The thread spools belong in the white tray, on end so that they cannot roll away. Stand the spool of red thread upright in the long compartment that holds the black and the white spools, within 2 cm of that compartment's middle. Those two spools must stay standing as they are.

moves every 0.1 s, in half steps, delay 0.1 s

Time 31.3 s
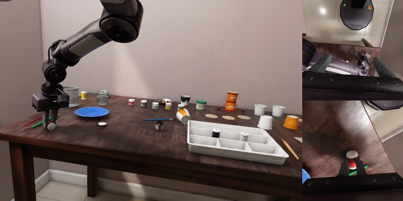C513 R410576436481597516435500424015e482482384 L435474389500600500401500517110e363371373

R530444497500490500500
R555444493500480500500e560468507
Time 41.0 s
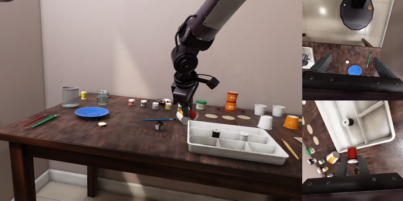C513 R537551429521585549453553429026e545451333 L436474388500600500401500517110e363371373

R527496500515524524500
R528496499515526524500
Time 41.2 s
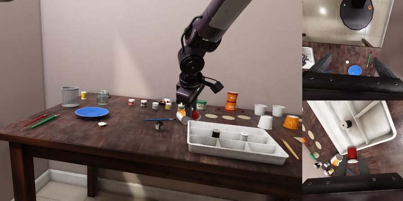C513 R540552429518584551442551437026e545451331 L436474389500600500401500517110e363371373

R528496499515526524500
R528496499515526524500
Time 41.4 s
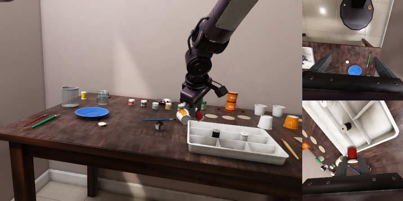C513 R544551429516582555431549446026e546451329 L436474389500600500401500517110e363371373

R528496499515524524500
R530496500513524522500
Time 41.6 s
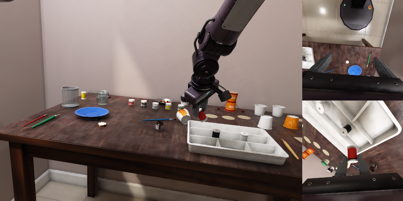C513 R547551429514581558422545456026e546450327 L436474388500600500401500517110e363371373

R530496500513526522500
R530496500516526522500
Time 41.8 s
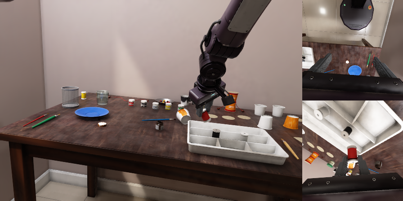C513 R551551430512579560415540466026e546450326 L436474389500600500401500517110e363371373

R531496498516526522500
R534496498515524524500
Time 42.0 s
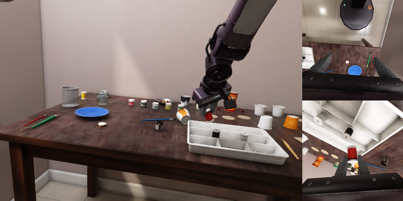C513 R554551430512576564409534477026e546450325 L436474389500600500401500517110e362372373

R536496499515524524500
R538498499513526522500
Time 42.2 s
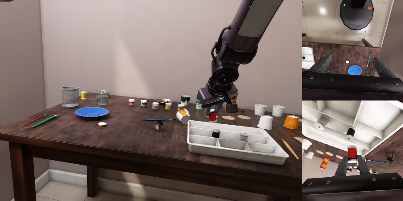C513 R558551430511573567404526488026e546451325 L436474389500600500401500517110e362371373

R540498500513526522500
R543502499516526522500
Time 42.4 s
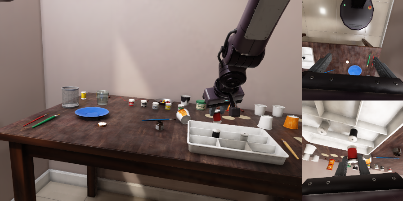C513 R563551430512571569402517499026e546451325 L436474388500600500401500517110e362372373

R544506498514524521500
R542512497510518517500e497514520
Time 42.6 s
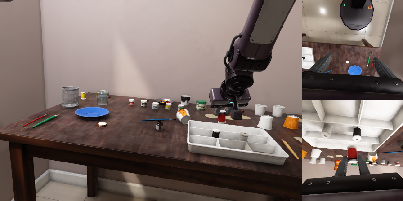C513 R568552430513568572401509509026e545453325 L436474389500600500401500517110e362372373

R538512499507512510500
R523506500505508506500
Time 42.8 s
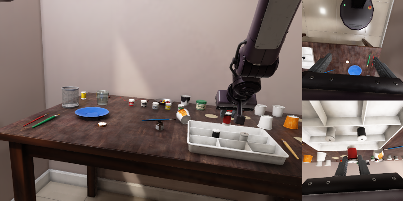C513 R573553430513566574401502515026e545454327 L436474388500600500401500517110e362371373

hold
R498496499501500498500
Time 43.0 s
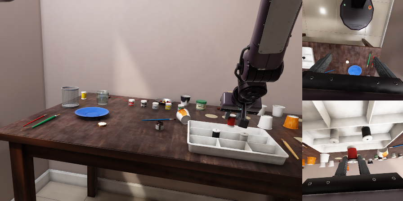C513 R575554430513566574402500518026e545455328 L436474389500600500401500517110e362371373

hold
hold
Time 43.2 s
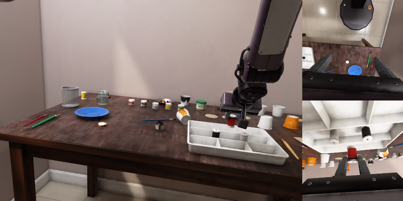C513 R575554430514565575402500518026e545455328 L435474389500600500401500517110e362371373

R500512497
R501528496497500500500
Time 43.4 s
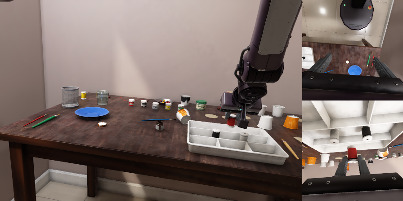C513 R575554430514565575402500518026e545455328 L435474388500600500401500517110e362371373

R501542496
R500546497
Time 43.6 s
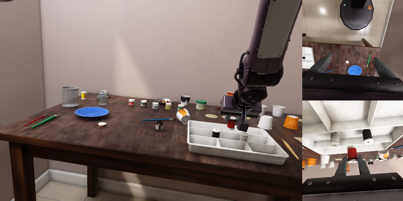C513 R576558429513566574402500517026e544458331 L436474389500600500401500517110e362371373

R497542498
R497536498
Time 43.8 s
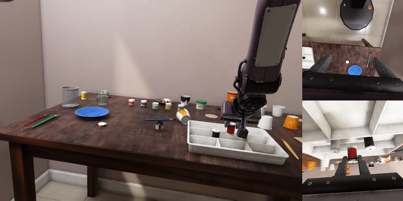C513 R576564429513566574402500517026e543462333 L436474389500600500401500517110e362371373

R498526496
R498514499
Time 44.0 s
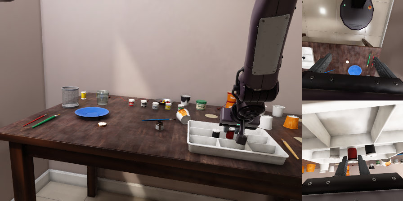C513 R576568429513566574402500517026e542464334 L436474389500600500401500517110e362371373

R498504499
R497502498
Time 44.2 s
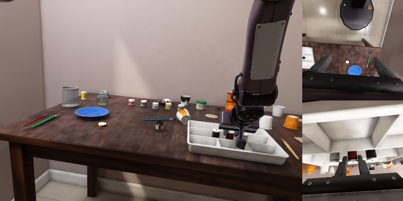C513 R576569429513566574402500518026e541465335 L435474388500600500401500517110e362371373

hold
hold
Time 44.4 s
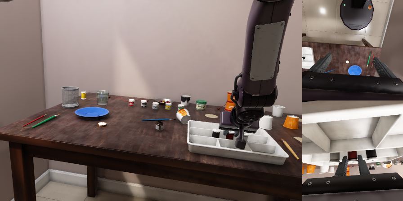C513 R576569429514566574402500518026e541465335 L435474388500600500401500517110e363371373

R497502498499500502510
R497502498499500502509
hold
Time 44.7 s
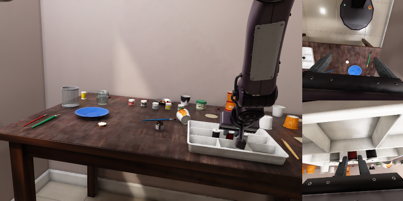C513 R576569429513566574402500518026e541465335 L435474388500600500401500517110e363371373

hold
hold
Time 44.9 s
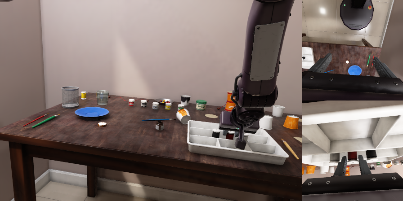C513 R576570429513566574402500518036e541466335 L436474389500600500401500517110e363372373

hold
R497484498
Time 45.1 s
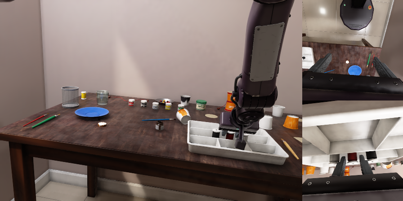C513 R576570429513566574402500518035e541465335 L436474389500600500401500517110e362372373

R497466498
R498446496
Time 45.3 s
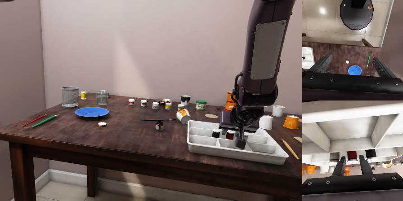C513 R576567429513566574402500518035e542463333 L436474389500600500401500517110e362371373

R499426492
R496414482500500500540
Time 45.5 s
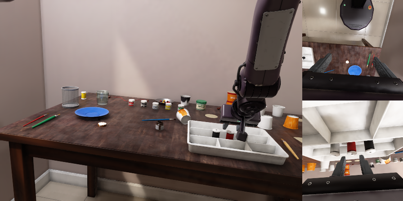C513 R576559428513566574402500518035e544457329 L436474389500600500401500517110e362371373

R493414470500498500540
R492424467500498500540
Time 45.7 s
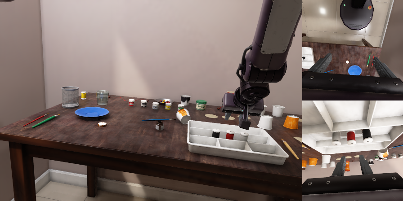C513 R575550425513566574402500518035e546451322 L436474389500600500401500517110e362371373

R493438470500500500540
R494460478500500500540
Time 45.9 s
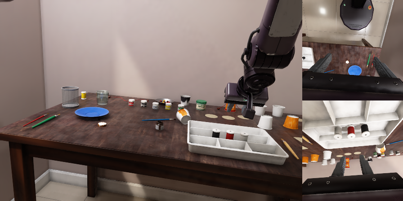C513 R574543422513566574402500518051e546446317 L435474388500600500401500517110e362371373

R496482492500500500540
R497496500500500500540
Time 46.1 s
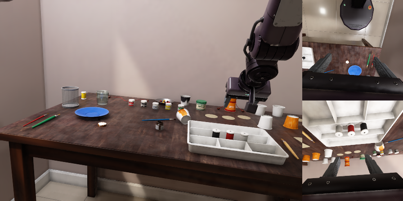C513 R574541421513566574402500518080e546444315 L435474388500600500401500517110e362372373

R497498500501500498530
hold
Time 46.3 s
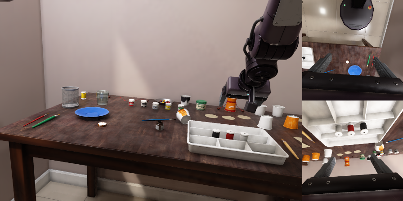C513 R574541421514566574402500518108e546445315 L436474389500600500401500517110e363372373

hold
hold
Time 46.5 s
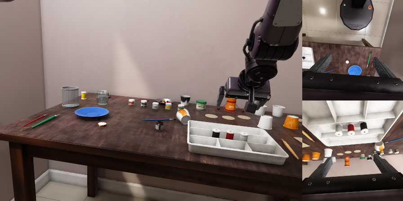C513 R574541421514566574402501518110e546444315 L436474389500600500401500517110e362371373

hold
R498498499
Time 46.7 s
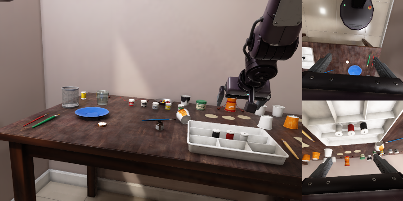C513 R574541421514566574402501518110e546444315 L435474388500600500401500517110e362371373

hold
hold
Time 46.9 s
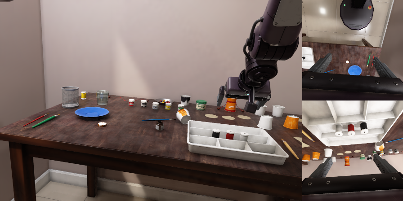C513 R574541421514566574402501518110e546444315 L436474389500600500401500517110e362371373

hold
hold
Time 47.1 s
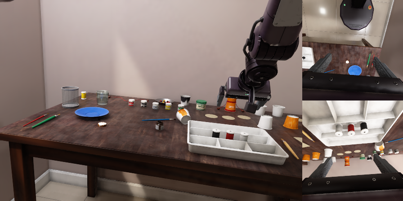C513 R574541421514566574402501518110e546444315 L436474389500600500401500517110e362371373

hold
hold
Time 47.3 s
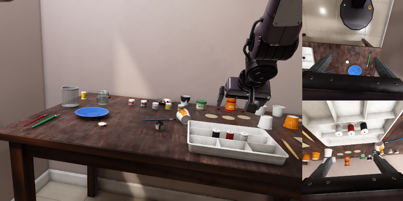C513 R574541421514566574402501518110e546444315 L436474389500600500401500517110e362371373

done
